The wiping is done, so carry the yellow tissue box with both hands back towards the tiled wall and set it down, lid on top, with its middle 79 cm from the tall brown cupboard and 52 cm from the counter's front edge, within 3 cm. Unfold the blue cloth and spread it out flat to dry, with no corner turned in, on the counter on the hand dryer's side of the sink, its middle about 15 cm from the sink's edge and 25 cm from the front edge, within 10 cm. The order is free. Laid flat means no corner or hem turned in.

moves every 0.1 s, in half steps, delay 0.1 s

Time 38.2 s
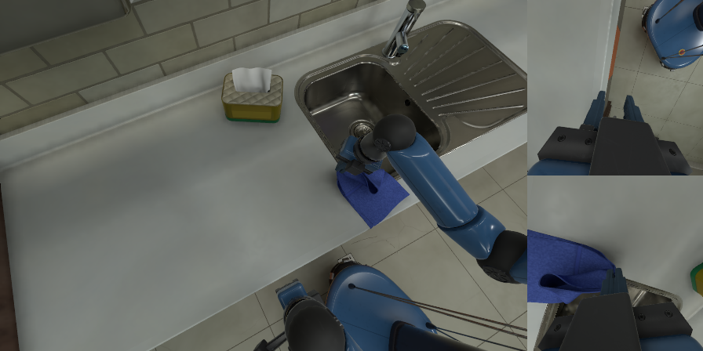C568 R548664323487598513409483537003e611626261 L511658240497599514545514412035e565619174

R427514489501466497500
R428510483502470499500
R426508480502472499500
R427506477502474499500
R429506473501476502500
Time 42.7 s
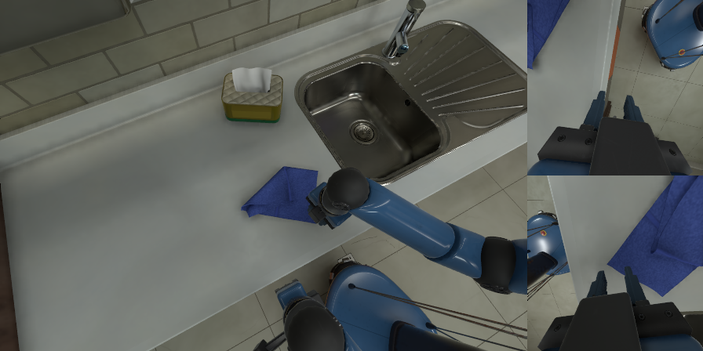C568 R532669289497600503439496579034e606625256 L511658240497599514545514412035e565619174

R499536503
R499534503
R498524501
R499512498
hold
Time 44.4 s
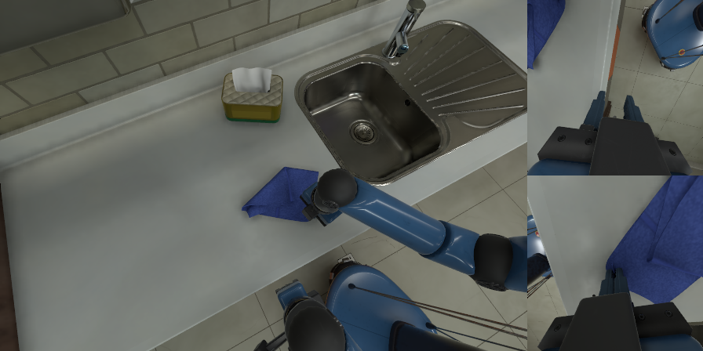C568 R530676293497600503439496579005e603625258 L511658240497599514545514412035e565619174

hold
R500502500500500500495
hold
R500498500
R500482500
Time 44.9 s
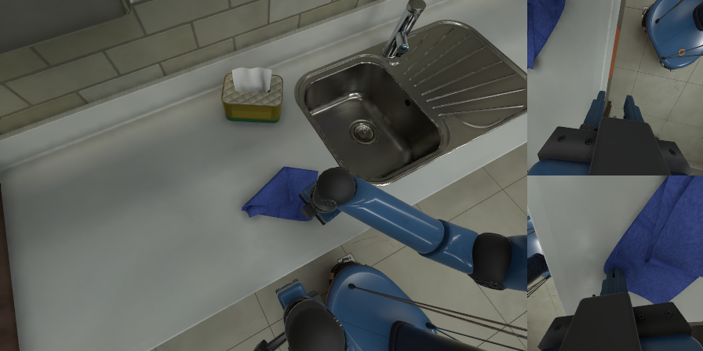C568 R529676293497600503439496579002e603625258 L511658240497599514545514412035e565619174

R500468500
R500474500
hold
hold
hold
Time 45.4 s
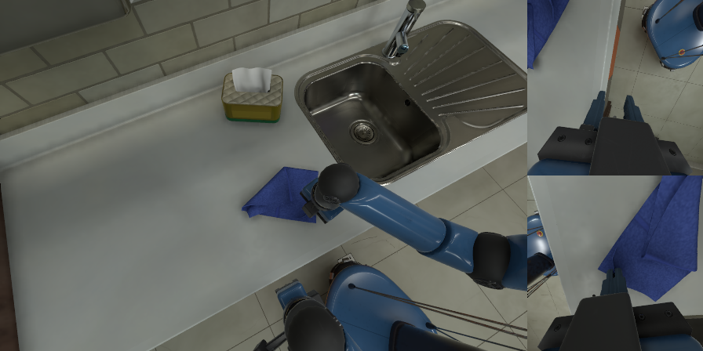C568 R529671293497600503439496579002e602624258 L511658240497599514545514412035e565619174

R492492510484520501500 L507502514500498500500
R486486519467540501500 L515506529497496499500
R484486523462546501500 L516508535497494499500
R484486523462546501500 L514506534497494499500
R485484520462546501500 L514504534497496499500
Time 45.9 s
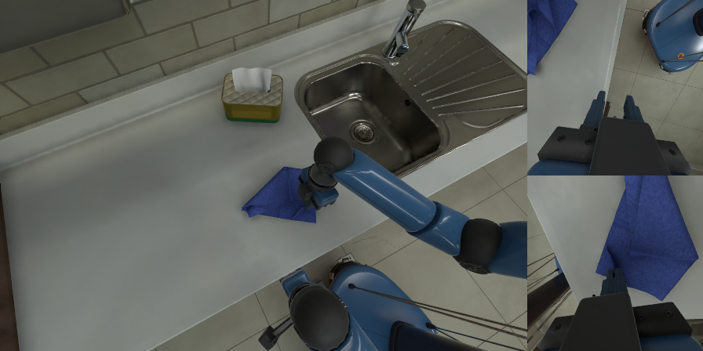C568 R526668297494598481463516592002e597622264 L514659245497599512548512413035e565618177

R486484519462548501500 L516506530497496499500
R485486520463548503500 L518506534497494499500
R483486521463546503500 L520506540497494499500
R481490522462546501500 L524510549497494499500
R481496525462546501500 L526512557497492499500
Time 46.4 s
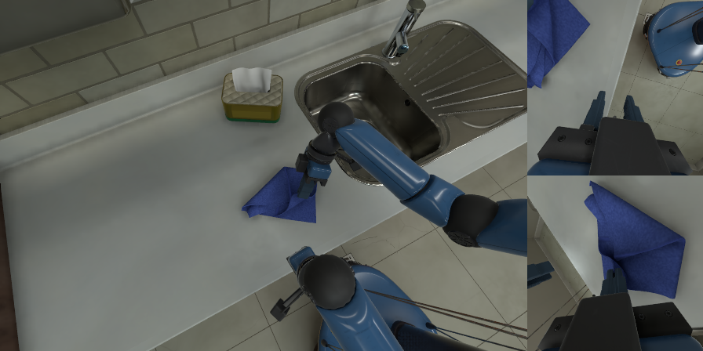C568 R521664303476584451508552585002e593617277 L520662257497600508553509416035e565614186

R481498525465546502500 L528512563497492499500
R482498524467544501500 L530512566494492499500
R486496519474534501500 L533512570496492498500
R491496511484522501500 L534512571497494499500
L533512570498494501500
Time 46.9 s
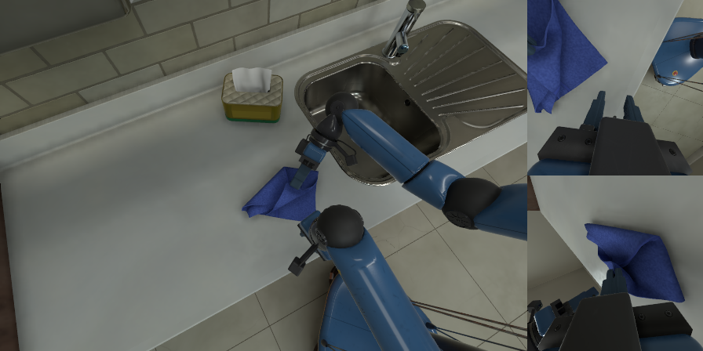C568 R517664309457569442533572561002e594615283 L527665274498600504559505419035e564605198

R500502500498502501500 L530512566500494500500
L520508544
L508500516500500500500
L500500500500500500500
hold
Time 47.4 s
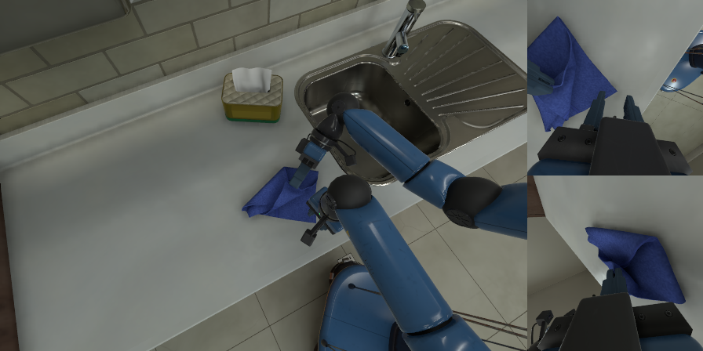C568 R517664309456568442534573559002e594615283 L532667286498600503561504421035e564592212

hold
hold
hold
R500498500 L500498500
hold
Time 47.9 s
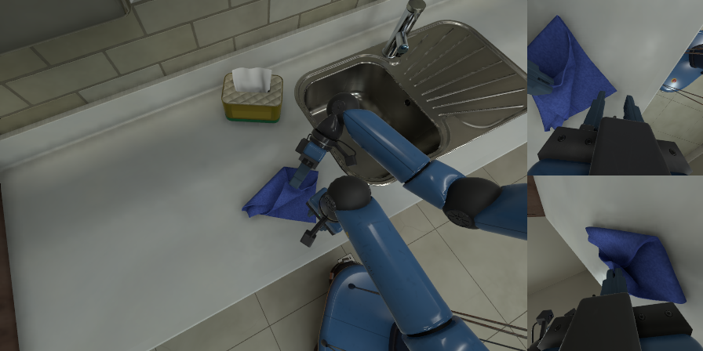C568 R517664309456568442534573559002e594615283 L532668286498600503561504421035e563592212

R502498499e502514499 L500498500e501516497
R502498499e503526498 Le502530496
Re502532499 Le501538494
Re500534500 Le502538496
Re500536500 L500498500e502542496
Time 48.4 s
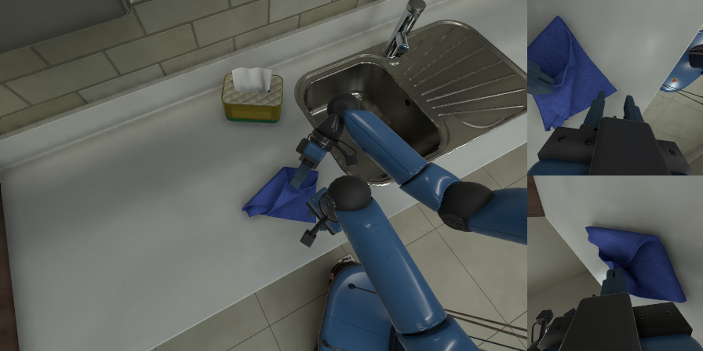C568 R517664309456568442534573560002e595620283 L532667286498600503561504421035e564598211

Re498538501 Le501542497
Re498538501 Le500540500
Re498536501 Le500536500
Re498532504 Le498532501
R500500500e498526504 Le499526503
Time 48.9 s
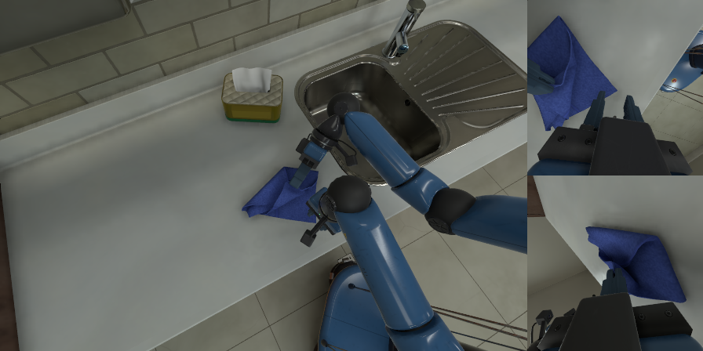C568 R517664309456568442534573560002e595630283 L532667286498600503561504421035e564609210

Re497520502 L500502500e499520503
Le498514501
hold
hold
hold
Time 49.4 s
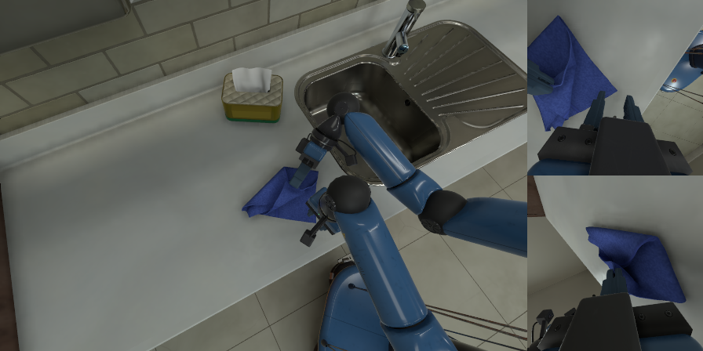C568 R517664309456568442534573559002e594635283 L532667286498600503561504421035e564614211

hold
L498516501
L497532502
L498532504
L498528504
L498522501
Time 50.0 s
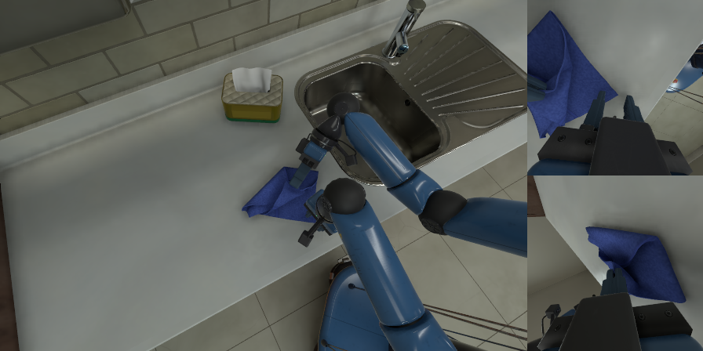C568 R517664309456568442534573559002e594635283 L532673287498600503561504421035e564613211

L500514500
L500508500
L500502500500500500491
L497502502
L494502506500500500484
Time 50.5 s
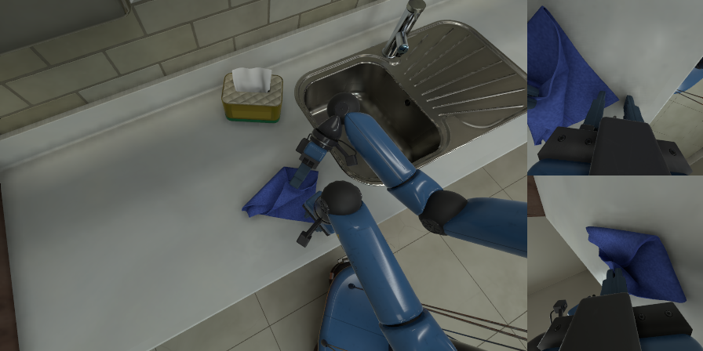C568 R517664309456568442534573559002e594635283 L531676287498600503561504421035e563613211

L496502508
L496502508500500500481
R499500498 L494502506
L494502506499500498495
R500500500 L493502507
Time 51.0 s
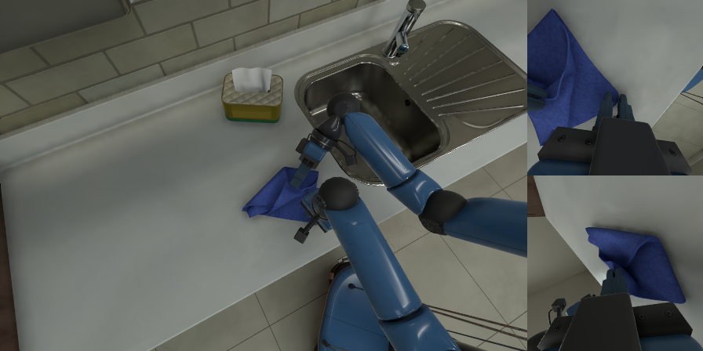C568 R517664309456568442534573559002e594635283 L530676289498600503561504421008e562608215

L494502506500500500497
hold
L498502501498500501506
L500502500500500500495
hold
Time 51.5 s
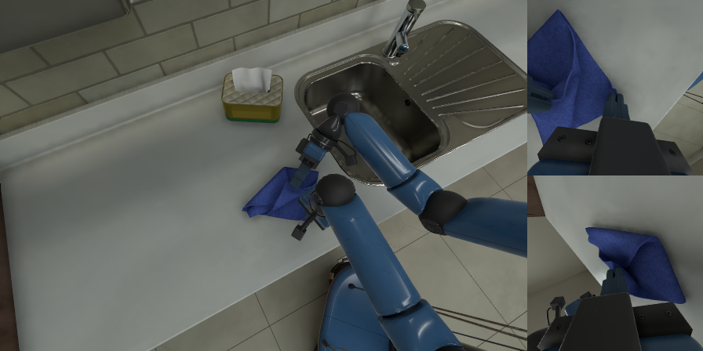C568 R517664309456568442534573559002e594635283 L529676290498600503561503421002e561606216

hold
hold
hold
hold
hold
hold
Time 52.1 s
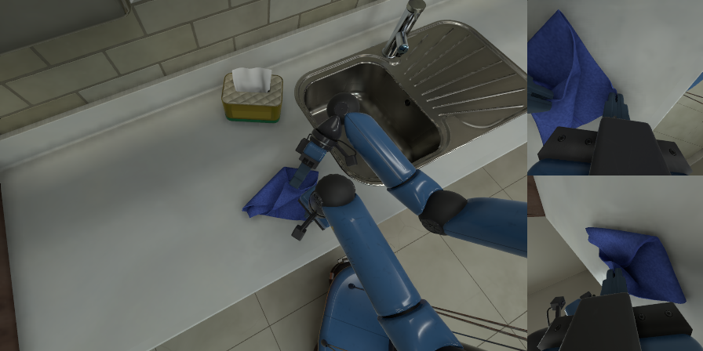C568 R517664309456568442534573559002e594635283 L529676290498600503561504421002e561606216

L500500500
L500488500
L500476500
L500480500
hold
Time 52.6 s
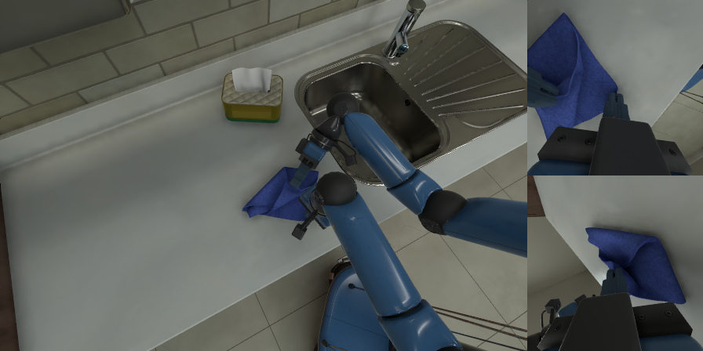C568 R517664309456568442534573559002e594635283 L529673290498600503561504421002e561607215

hold
hold
R502474518498518504500 L479468502512502507500
R504448538497534509500 L461434502523506513500
R508436548495542513500 L454418500529508514500
R509428552494546516500 L450408500533510516500
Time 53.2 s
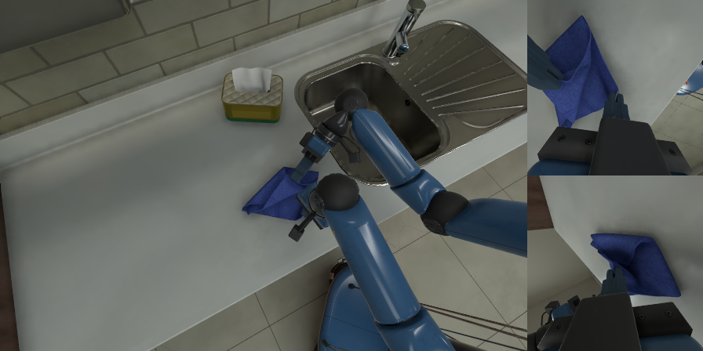C568 R517658313446566447539575554002e597636283 L524666291493599512559514420002e561612211

R506424556494550516500 L442402503537510519500
R506422556494552516500 L438400508538510520500
R508422555494552516500 L434402513538512520500
R511420553494554516500 L427406518538512520500
R514422549496554515500 L425410524539512519500
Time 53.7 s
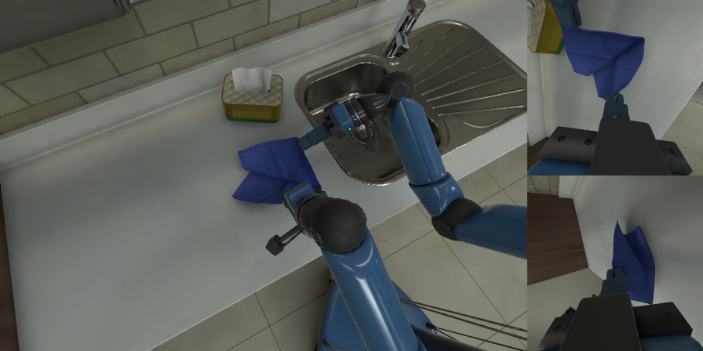C568 R519637329419554477547584528002e605639280 L508639292480587545546549426002e558619202

R516420545497552517500 L423412528539512519500
R516422542495552518500 L420416532538510520500
R516424542494554516500 L418422539538510520500
R511436545494552516500 L417436542539510519500
R501458552496550515500 L415456545538510518500
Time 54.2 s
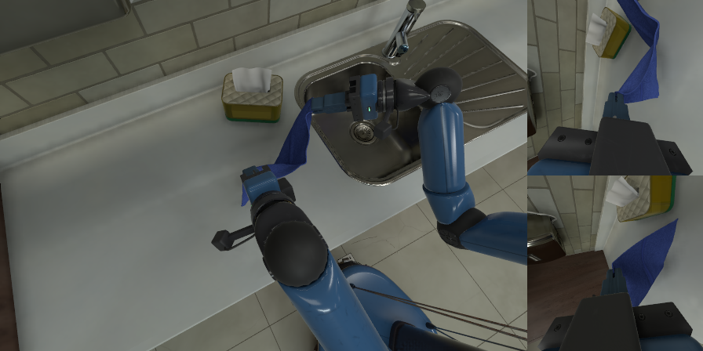C568 R524616341411541519541591500002e608642276 L487616301472561574526579445002e547615200

R489488558497542514500 L422486548533510516500
R475520560498532511500 L435518544523506513500
R471540558497522507500 L451540538516502509500
R473544550498516504500 L464544532512502507500
R475544541499512503500 L473544528508502504500
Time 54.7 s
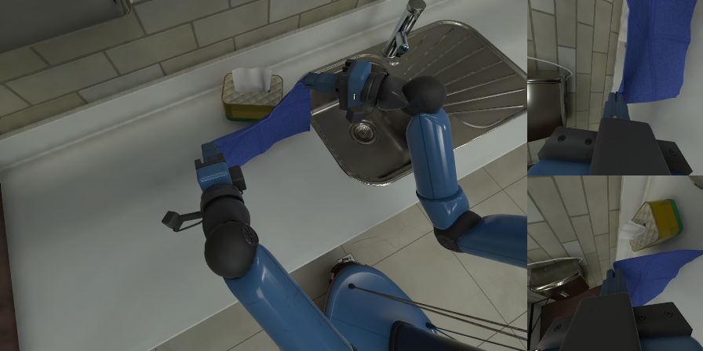C568 R520615357419532548528595485002e605642275 L467614312472535589511594466002e538604202

R484532526501508502500 L482532517504502502500
R494514509 L493514504503500501500
hold
hold
hold
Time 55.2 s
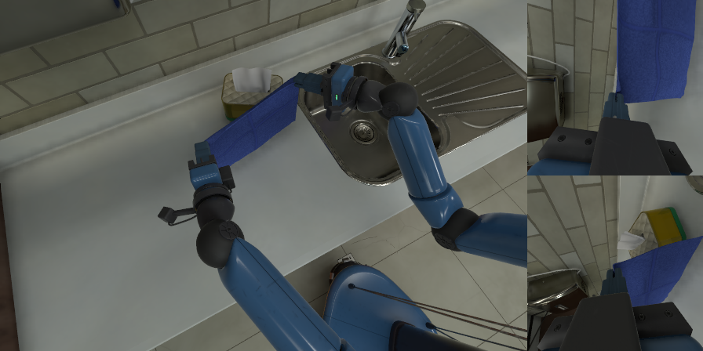C568 R516621363421531553526595483002e604641275 L462621316472531591509595471002e534594205

hold
hold
L501500502
R500500500
hold
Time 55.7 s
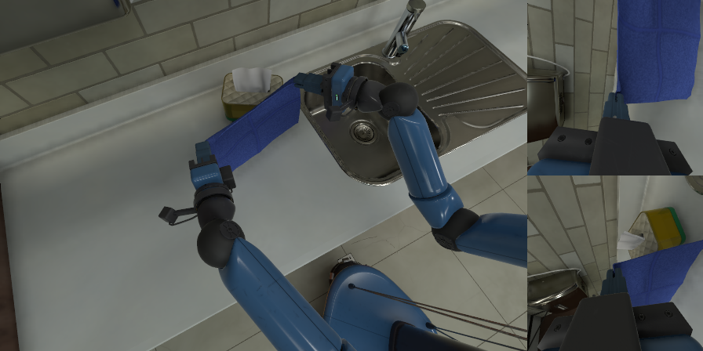C568 R516621363421531553526595483002e604641275 L463621317472531591509595471002e534594205

L502500499
hold
hold
hold
hold
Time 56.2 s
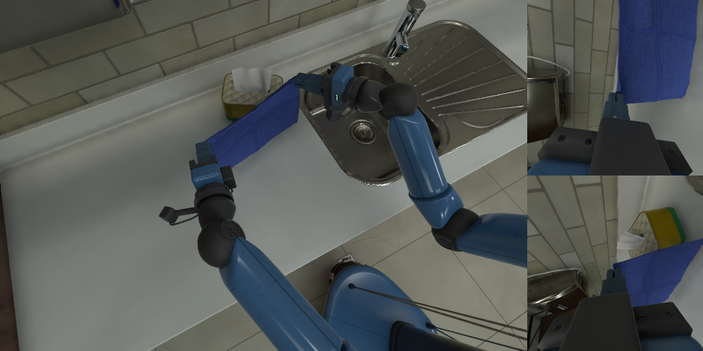C568 R516621363421531553526595483002e604641275 L463621316472531591509595471002e534594205

hold
hold
R513518484498498497500 L512518485494502499500
R525538469496496493500 L523536470492504498500
R531542460494494492500 L529542461492504498500
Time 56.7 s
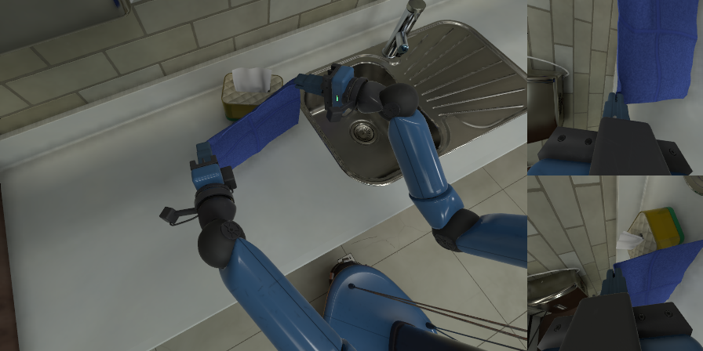C568 R518624361421533552528594482002e607643272 L464624314473534590509594468002e536601203

R533538456494494492500 L531540460492506498500
R535540452493494490500 L533540456491506497500
R539542450493494490500 L536540454489506498500
R540542449493494490500 L538542453489506498500
R540542449493494490500 L537542451488506496500
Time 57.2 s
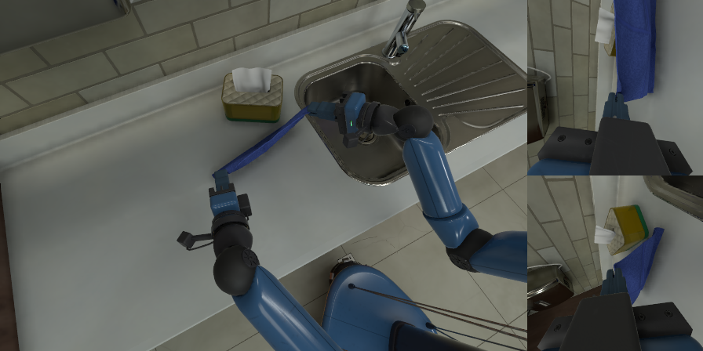C568 R528636348422543546537591479002e615646261 L474636303478543588509590458002e543618193

R539544450493494490500 L535544452488506496500
R539546450492494488500 L536546454489508498500
R537548451492494488500 L536548457489508498500
R535552452495494489500 L534550458487506499500
R535552455495494489500 L531550460486506497500
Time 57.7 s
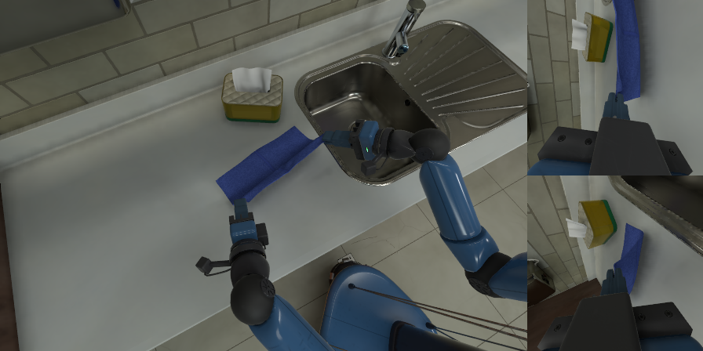C568 R537647335424552539546585476002e622648251 L483647291484552584509586449002e549626186

R532550459494494487500 L529550461486506497500
R530550463494496487500 L527552465487506499500
R529552464494496487500 L526554468486504497500
R525550469494494487500 L521548471486504497500
R520546472494494487500 L519544475487506499500
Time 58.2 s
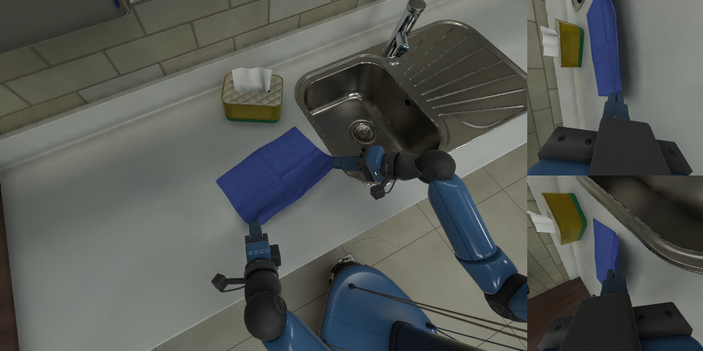C568 R546662324429562532557578474002e629648240 L491662280489562577508578438002e555633180

R518544476494496487500 L518546476487506499500
R517542479494496487500 L515542480487504499500
R511526488 L509524489492502498500
hold
hold
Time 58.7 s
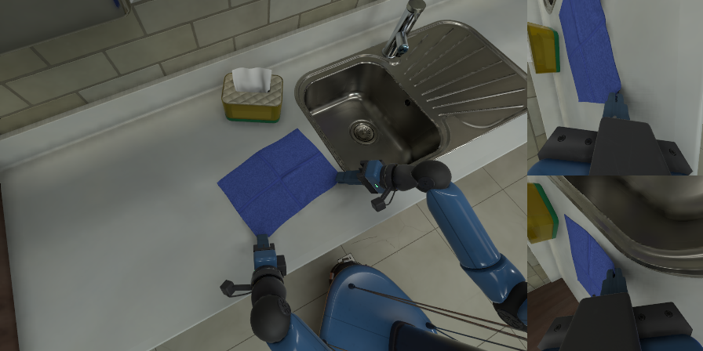C568 R551673318434571526565571473002e632647237 L495672275493570571506571430002e557635178

L500500500
hold
hold
R499498498 L499498498
hold
hold
R500500500
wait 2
R500500500500500500514 L499500498498500501514
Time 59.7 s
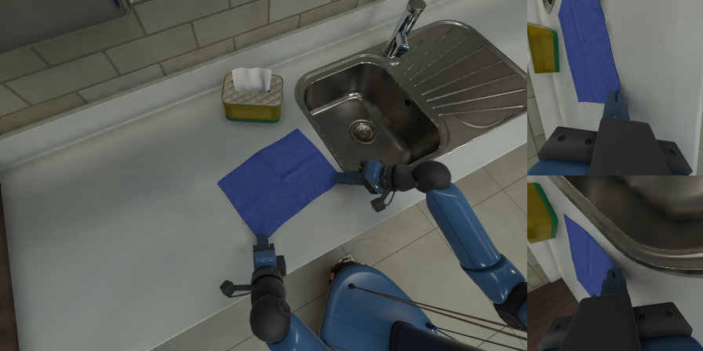C568 R551673318434571527565571473002e632647237 L495672275494570571507571430002e557634178

hold
hold
hold
hold
R500498500
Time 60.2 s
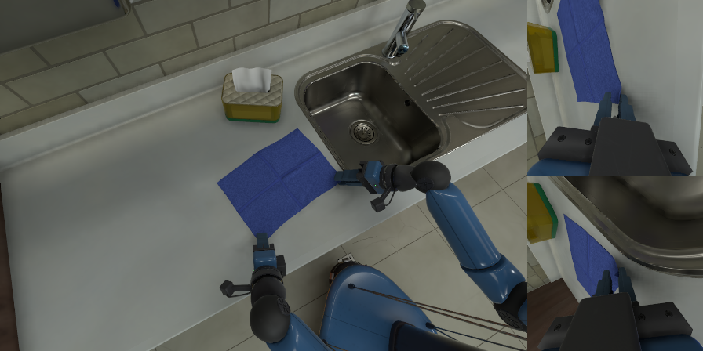C568 R551673318434571527565571473016e632647237 L495672274493571570506571429016e557634178

R512494497497500492500 L504494488
R533486492491498480500 L504484466
R547468488489500473510 L504470452502500499510
R547450488488500472500 L505452451
R541430489489500473524 L504432459500500500534
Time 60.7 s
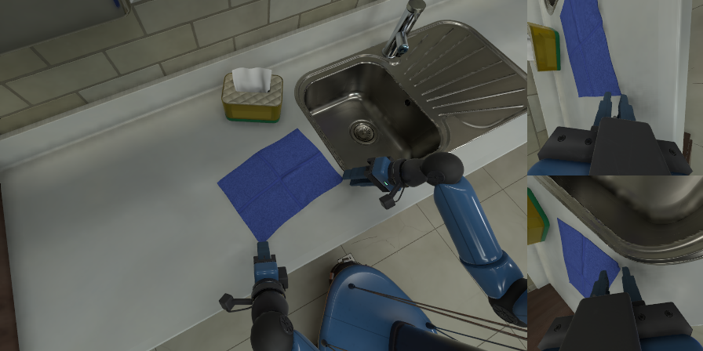C568 R559666316448583521577556469026e629648241 L496666265493570571507571430016e560638172

R532408493492500477500 L503410469
R519422497493500483500 L500420483
R508462497 L499460496
L500490500
R499498498
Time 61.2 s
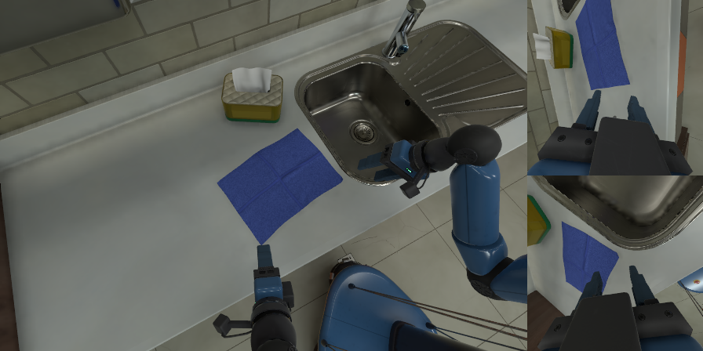C568 R564651315458589517583545466050e622648251 L496651261493571570507571430050e558637172

R500498500
hold
hold
hold
hold
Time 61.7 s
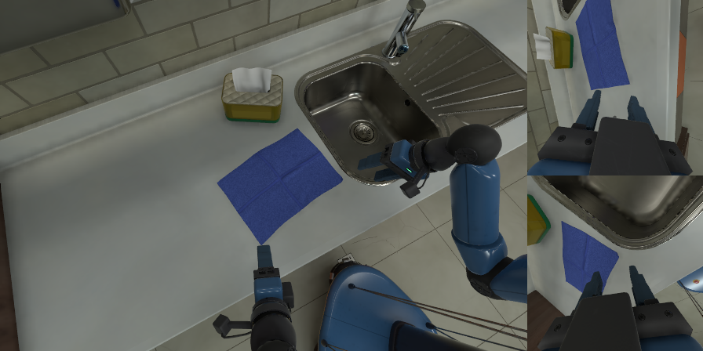C568 R564651315458589517583545467050e622648251 L496651261493571570506571430050e558637172

R483518504498494494484
R468538507495488489469
R462544509495488486500
R462544509495488486460
R463542510495488486462
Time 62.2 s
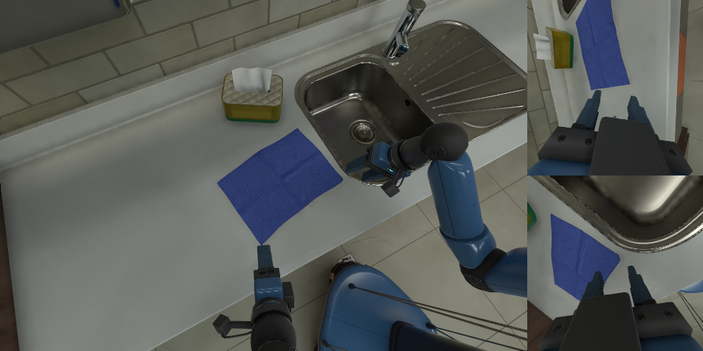C568 R556661317466594510590535473031e618647256 L496651261493571570506571430050e558637172

R467540508497488488469
R477536506498490489500
R485534503498494494500
R493534500
R500534500500500500500
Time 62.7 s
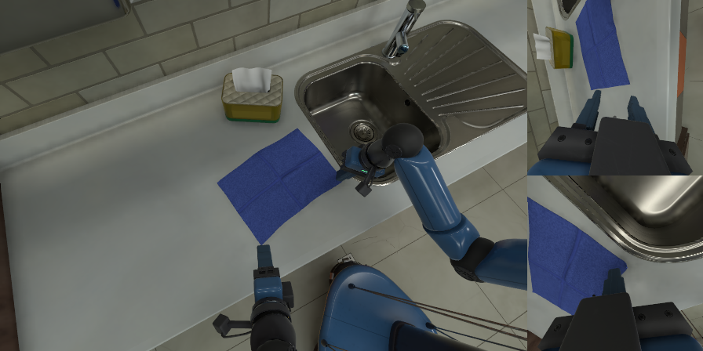C568 R550670318473596506594527479000e614646260 L496651261493571570506571430050e558637172

R509524499
R515512497
R518508495
R517506496
R511502498
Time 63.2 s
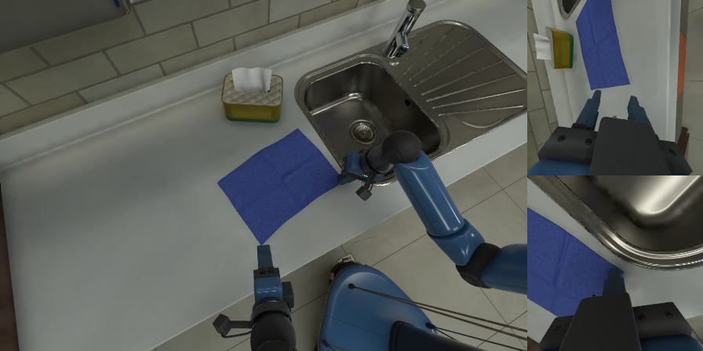C568 R553675317473596506594528479000e617647257 L496651261493571570506571430050e558637172

hold
hold
R502498499500500500510
R504468499501502504509
R509434499502504511540
R518406495507510524540
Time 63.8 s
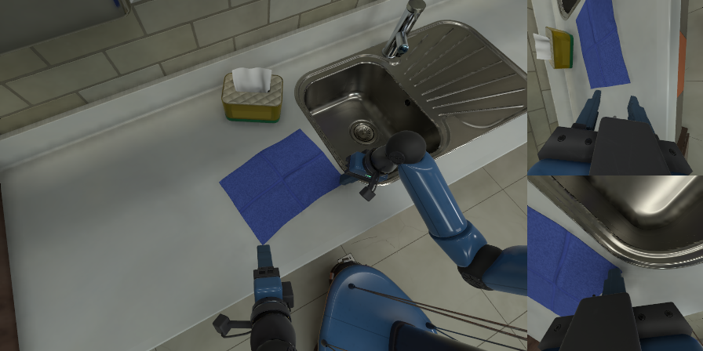C568 R555673317472596506593529478000e618647256 L496651261493571570506571430050e558637172

R529402493510514537540
R523436494508510526540
R508478497501504509536
R498498501
R497502502500500500500
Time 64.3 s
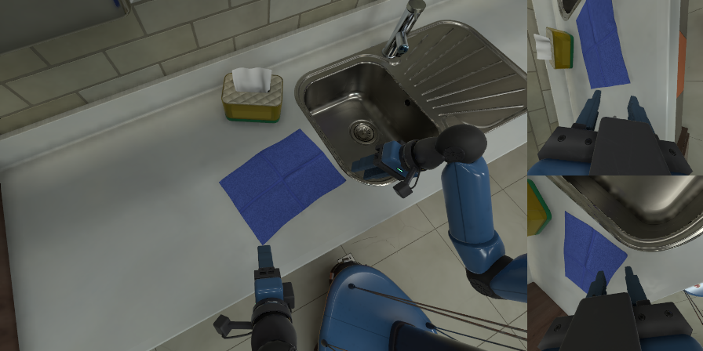C568 R560654316454588514583548474043e622648252 L497651260493571571506571430050e558637172

hold
R502498499
hold
hold
R500500500
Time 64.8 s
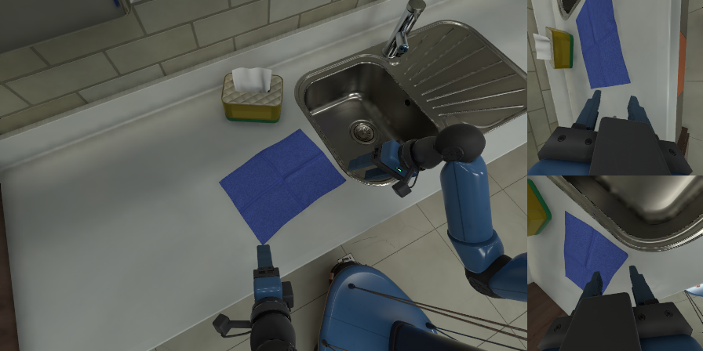C568 R559654316454588514583548474050e622648252 L496651261493571570506571430050e558637172

hold
hold
R500500500
R500502500
hold
